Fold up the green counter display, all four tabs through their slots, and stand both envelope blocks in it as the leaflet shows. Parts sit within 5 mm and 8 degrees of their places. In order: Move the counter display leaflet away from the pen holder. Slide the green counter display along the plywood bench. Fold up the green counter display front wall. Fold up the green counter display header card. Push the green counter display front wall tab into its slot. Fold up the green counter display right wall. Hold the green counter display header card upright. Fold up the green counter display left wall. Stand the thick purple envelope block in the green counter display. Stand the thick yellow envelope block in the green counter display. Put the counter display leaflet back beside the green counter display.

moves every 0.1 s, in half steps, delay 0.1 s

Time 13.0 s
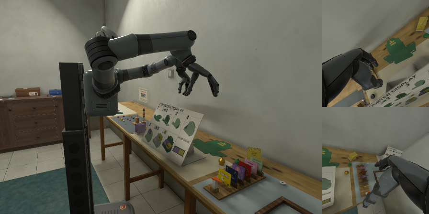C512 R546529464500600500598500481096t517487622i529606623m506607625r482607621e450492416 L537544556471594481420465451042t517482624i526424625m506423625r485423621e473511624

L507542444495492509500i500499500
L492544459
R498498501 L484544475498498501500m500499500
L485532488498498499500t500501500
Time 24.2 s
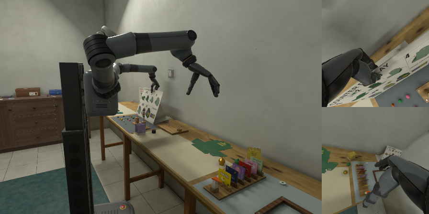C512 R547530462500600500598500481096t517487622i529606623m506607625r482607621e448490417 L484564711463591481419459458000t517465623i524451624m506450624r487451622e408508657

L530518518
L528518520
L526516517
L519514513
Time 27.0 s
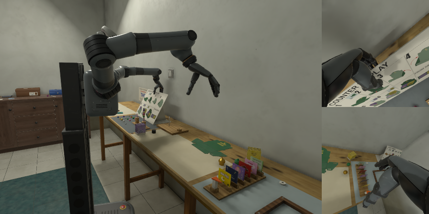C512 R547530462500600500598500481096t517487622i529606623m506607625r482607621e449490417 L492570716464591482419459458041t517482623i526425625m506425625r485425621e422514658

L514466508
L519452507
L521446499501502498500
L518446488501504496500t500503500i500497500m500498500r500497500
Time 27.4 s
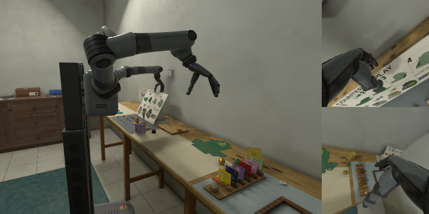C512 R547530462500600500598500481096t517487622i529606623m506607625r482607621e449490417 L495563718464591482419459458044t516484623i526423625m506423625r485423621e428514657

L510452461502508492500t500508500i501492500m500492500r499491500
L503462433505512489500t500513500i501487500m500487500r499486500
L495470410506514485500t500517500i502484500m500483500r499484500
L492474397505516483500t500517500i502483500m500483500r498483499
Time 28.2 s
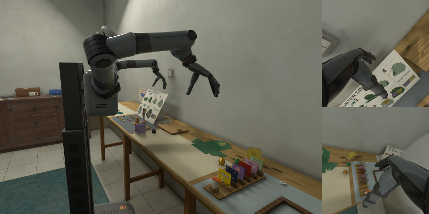C512 R547530462500600500598500481096t517487622i529606623m506607625r482607621e449490417 L497548688478597494406478473096t517511623i529395624m506394625r482395621e400502654

L521510404499526489500
L528520410498528493500
L532524409497530495500
L535526406497530495500
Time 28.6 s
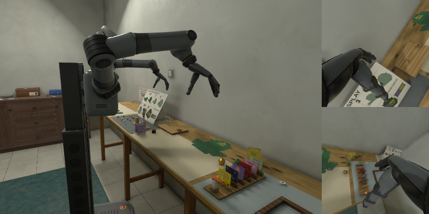C512 R546530462500600500598500481096t517487622i529606623m506607625r482607621e449490417 L502549667485599498402485491096t517513622i529394623m506393625r482393621e396499653

L536526402498530493500
L536526402498532493500
L536526402498532493500
L538526405498532493500e543514509
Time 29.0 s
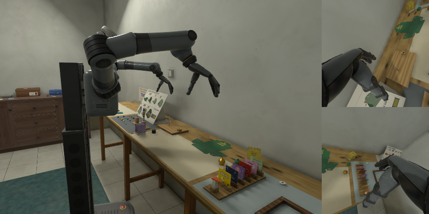C512 R547530462500600500598500481096t517487622i529606623m506607625r482607621e449490417 L510555646489599500402489514096t517513622i529394623m506393625r482393621e401502655

L538526405498532493500e547514508
L538524405498532493500e554522508
L534528403497530495500
L534526403498530493500
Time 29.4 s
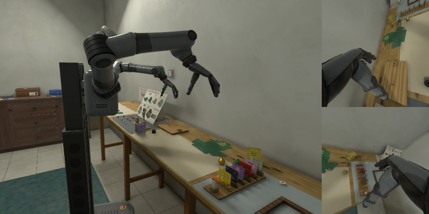C512 R547530462500600500598500481096t517487622i529606623m506607625r482607621e448490417 L518560625494600501407494537096t517513622i529394623m506393625r482393621e412506657

L535524408498530493500
L532522418498528493500
L525516438499520496500
L515510460499512498500
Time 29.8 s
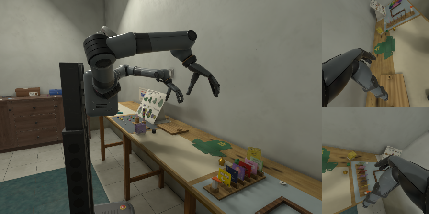C512 R547530462500600500598500481096t517487622i529606623m506607625r482607621e448490417 L525566605498600501418498557096t517513622i529394623m506393625r482393621e425513657

L505504481499506498500
hold
hold
hold
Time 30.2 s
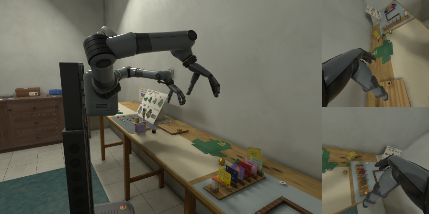C512 R547530462500600500598500481096t517487622i529606623m506607625r482607621e448490417 L527567600500600500421500562096t517513622i529394623m506393625r482393621e429515656

hold
hold
L500500500
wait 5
L500500500
hold
hold
hold
hold
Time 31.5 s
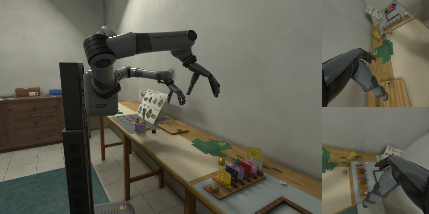C512 R547530462500600500598500481096t517487622i529606623m506607625r482607621e449490417 L528567600500600500421500562096t517513622i529394623m506393625r482393621e429515656

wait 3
R500502508504502501500
R500508523514502502500
R500514539524504502500
R499516558534506503500
R499518574546508506500
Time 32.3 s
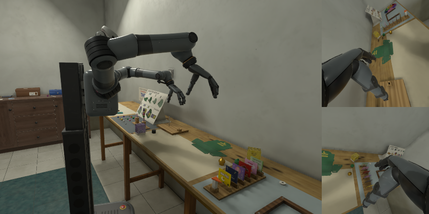C512 R547531467499600510598503479096t517487622i529606623m506607625r482607621e450492416 L527567600500600500421500562096t517513622i529394623m506393625r482393621e429515656

R497516590558510509500
R494510602568514516500
R491500611577520522500
R490488617587526531500
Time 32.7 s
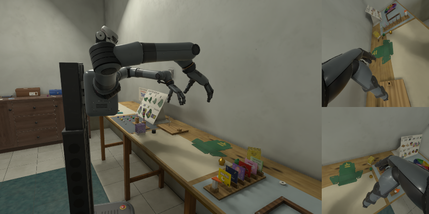C512 R545534488494587549595520476096t517487622i529606623m506607625r482607621e454497415 L527567600500600500421500562096t517513622i529394623m506393625r482393621e429515656

R491476613593530541500
R495464606598536553500
R503456596602540567500
R514454580605542582500e535554499
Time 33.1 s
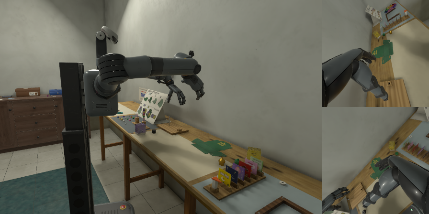C512 R543527514492535593577562484096t517487622i529606623m506607625r482607621e461506414 L527567600500600500421500562096t517513622i529394623m506393625r482393621e429515656

R527460561605544594500e532552502
R538472543602546606500
R553490527600546615500
R566496509592550607500
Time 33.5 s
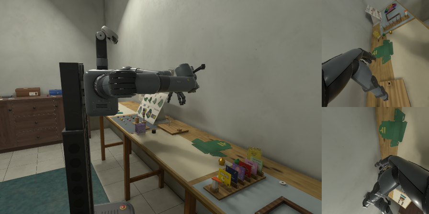C512 R549516528526464590521593531096t517487622i529606623m506607625r482607621e469518414 L528567600500600500421500562096t517513622i529394623m506393625r482393621e429515656

R570498492578554587500
R566498478568556572500
R558510470563554566500
R546522467562552564500e524534519
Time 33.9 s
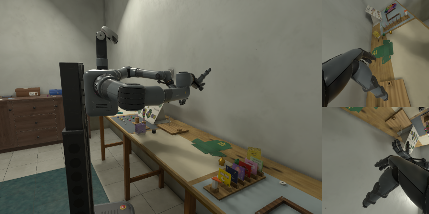C512 R566516525581460542488559580096t517487622i529606623m506607625r482607621e475529417 L528567600500600500421500562096t517513622i529394623m506393625r482393621e429515656

R536536466562552564500e522532518
R525548467560550563500e520530518
R515560467557550565500e520532520
R508574463558552569500e519532522
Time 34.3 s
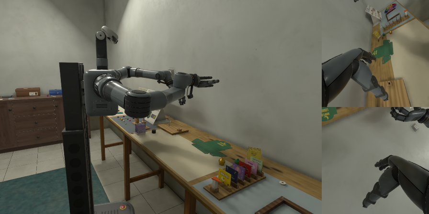C512 R575524517600497496504514599096t517487622i529606623m506607625r482607621e480536421 L528567600500600500421500562096t517513622i529394623m506393625r482393621e429515656

R502582463559552576500
R494580469557546575500
R485570479553540572500
R478560490550536567500
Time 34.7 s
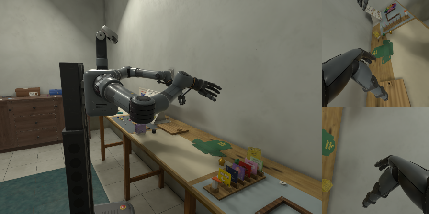C512 R575543509579555473541485590096t517487622i529606623m506607625r482607621e483542425 L528567600500600500421500562096t517513622i529394623m506393625r482393621e429515656

R471548501544532559500
R465542505537528555500
R465534507532524550500
R465526507526520544500
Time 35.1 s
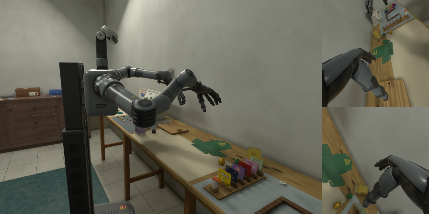C512 R567556508538591484569484570096t517487622i529606623m506607625r482607621e485546428 L528567600500600500421500562096t517513622i529394623m506393625r482393621e429515656

R467520508521516539500
R471516509517514531500
R478510506510510523500
R484506504506506516500
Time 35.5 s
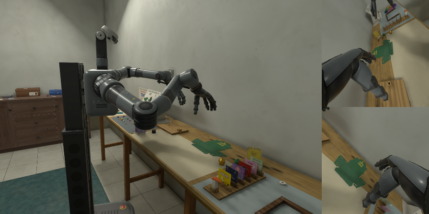C512 R559561511509600497581495558096t517487622i529606623m506607625r482607621e486548430 L528567600500600500421500562096t517513622i529394623m506393625r482393621e429515656

R491502504504504509500
R498500501503502505500
hold
R500500500
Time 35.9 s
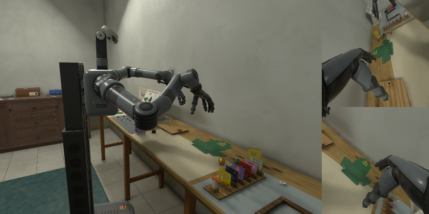C512 R556562512500600500583500555096t517487622i529606623m506607625r482607621e486549430 L527567600500600500421500562096t517513622i529394623m506393625r482393621e429515656

hold
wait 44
Lm500510501r500505501
Lm500537492r503531499
Lm500555469r505560477
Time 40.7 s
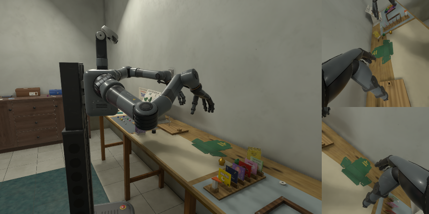C512 R556562512500600500583500555096t517487622i529606623m506607625r482607621e486549430 L528567600500600500421500562096t517513622i529394623m506395625r482394621e429515656

Li500501500m500549456r504558452
Lm500525464r502531452
Lr500508471
Lm500502493r500500490
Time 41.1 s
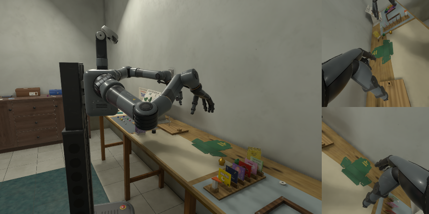C512 R556562512500600500583500555096t517487622i529606623m506607625r482607621e486549430 L527567600500600500421500562071t517513622i529395624m506455584r487459579e429515656

Lm500500495r500501495
Lm500500496r500500497
hold
Rt500497499i500504498m500501499
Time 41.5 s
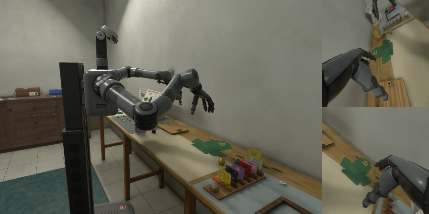C512 R556562512500600500583500555096t517487622i529606623m506607625r482607621e486549430 L528567600500600500421500562071t517513622i529395624m506456576r487460567e429515656

Rt500490495i501512494m500507496r500504498
Rt500483491i502519488m500516490r499508495
Rt500480486i502521484m500517488r498517488
Ri502514488m500516488r498519486
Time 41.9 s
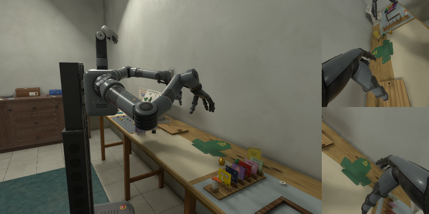C512 R556562512500600500583500555096t517474616i531619617m506618618r481612618e486549430 L528567600500600500421500562071t517513622i529395624m506456575r487460567e429515656

Rt500492493i501507493m500510492
Ri500503497r499508494
Rm500502498
hold
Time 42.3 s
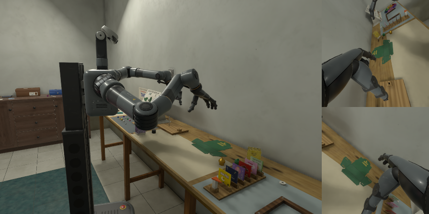C512 R556562512500600500583500555096t517463607i532630607m506631608r480630605e486549430 L528567600500600500421500562071t517513622i529395624m506456575r487460567e429515656

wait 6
R509512506 L507512489500504500500t500493502i500506502
R520528518 L517524476500508500500t500489503i499510503m500500499r500500499
R537550531 L529542460500512500500t499494501i499506501
R553570541 L541556447500516500500t500495501i500504501e563530480
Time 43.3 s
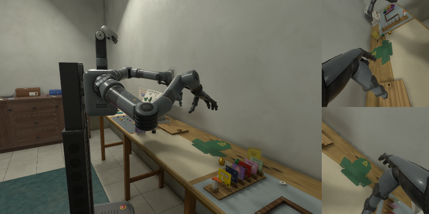C512 R558565513500600500583500556096t517463606i532630606m506631607r480631604e487550432 L529569597500600500423500564063t517508623i528400625m506456575r487460567e432517656

R559578549 L546568438500520500500t500493501i500506501m500500498r500500498
R561582551 L550570430500522500500t500501500i500499500m500500501r500500501
R559582549 L550572428501522498500i500497499m500500501r500500501
R559582549 L548572430501522498500
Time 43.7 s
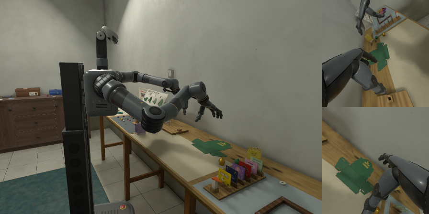C512 R570581523499600500583501556096t517463606i532630606m506631607r480631604e493556443 L539583584499600500433499574053t517501625i528406626m506456574r487460565e448525650

R559582551 L541572439499518498500
R559582551 L534572449499514498500
R554582545 L523568469501510498500
R546578539 L510560486e516524477
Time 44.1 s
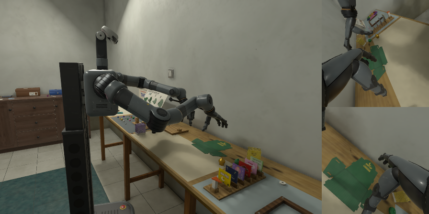C512 R583599534499600500583501556096t517463606i532630606m506631607r480631604e498560459 L548599571500600500444500583059t517505624i528402625m506456575r487460567e461536639

R528576526 L501548496
R513568514 L500530500
R505552503501502498500 L500514500500500500500
R502534499 L500504500
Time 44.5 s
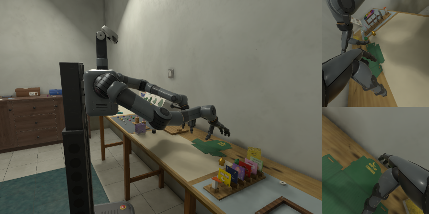C512 R590615540499600499583501556096t517463606i532630606m506631607r480631604e499562471 L549609569500600500446500584060t517505624i528402625m506456575r487460567e463540635

R501518498
hold
hold
hold
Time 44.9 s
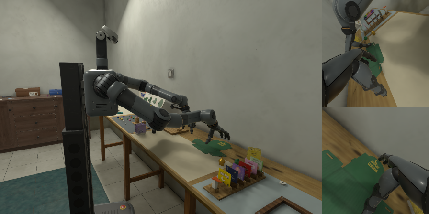C512 R590620540500600500583500555096t517463606i532630606m506631607r480631604e499564472 L549610569500600500446500584060t517505624i528402625m506456575r487460567e464541635

R500512500
R500528500
R500542500
R501546498
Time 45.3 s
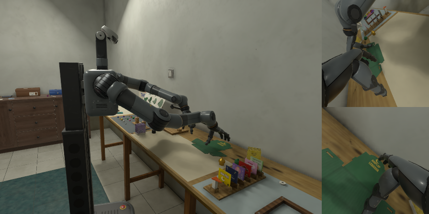C512 R590623540500600500583500555096t517463606i532630606m506631607r480631604e498565473 L549610569500600500446500584060t517505624i528402625m506456575r487460567e463541635

R498540499
R498528499
R491516502
R481512503e494508484
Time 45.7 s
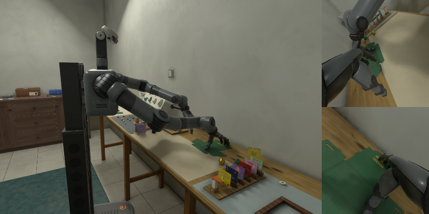C512 R590630540500600500583500555096t517463606i532630606m506631607r480631604e497566476 L549610569500600500446500584060t517505624i528402625m506456575r487460567e464541635

R461512508t501500500e485516469
R443510512500502500500
R432510513t503500500m500497502
R432510513499504502500m500497502
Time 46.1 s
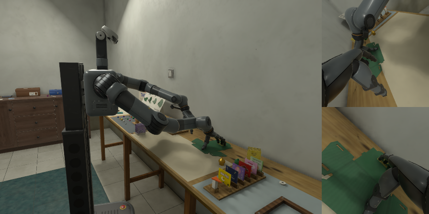C512 R583631542501600499583500555096t515463606i532630606m506633606r480631604e495569471 L549610569500600500446500584060t517505624i528402625m506456575r487460567e464541635

R446510510m500497502
R463510507t502500500m500496503
R479510503
Rm500494504
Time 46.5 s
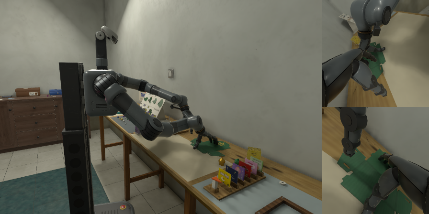C512 R572631544501600500584499553096t517463606i532630606m506634606r480631604e490574466 L549610569500600500446500584060t517505624i528402625m506456575r487460567e463541635

L500500500
R496508499499500502500m500493504
hold
Rm500492504
R497498497
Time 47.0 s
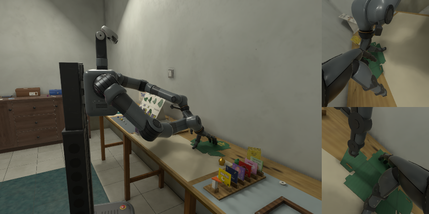C512 R572631545501600500584499554096t517463606i532630606m506633606r480631604e489574465 L549610569500600500446500584060t517505624i528402625m506456575r487460567e463541635

R501488496499502502500
R523482490499508502500t499500500m500494503
R548478482498516501500m500499501
R572484471498524501500m500504498
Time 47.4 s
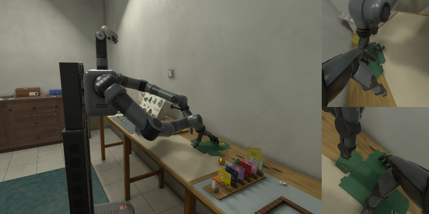C512 R575628543500600500587500550096t518463606i532630606m506625610r480631604e490574465 L549610569500600500446500584060t517505624i528402625m506456575r487460567e463541635

R588494463498530499500m500505497
R590498464499530498500m500504498
R583502468499526498500m500502499
R553510479499518498500
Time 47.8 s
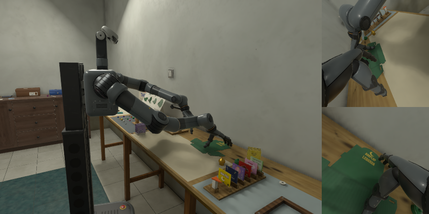C512 R593627536500600498595501531096t517463606i532630606m506630608r480631604e496568475 L549610569500600500446500584060t517505624i528402625m506456575r487460567e463541635

R525518490499510498500
R509522496
R502520499
R500514500
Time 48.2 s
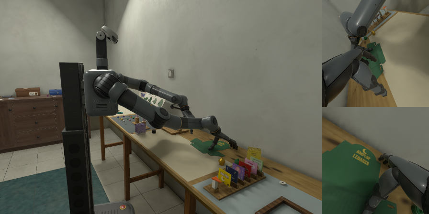C512 R599631534500600498597500525096t517463606i532630606m506631607r480631604e498565484 L549610569500600500446500584060t517505624i528402625m506456575r487460567e463541635

R494514500
R482514504
R467514506
R454514509e483528456
